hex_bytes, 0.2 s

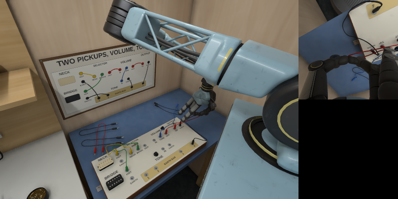R 303 606 691, -1 100 0, -99 -1 -13, 0, tips 0 -11 158, 30 109 169, 0 7 160, -30 109 170. Base. Camera 724, 1 59 81, 100 -2 0

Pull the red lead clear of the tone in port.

800800800800800800E6E80072F84F80087B7A18009298828008597B7800800800
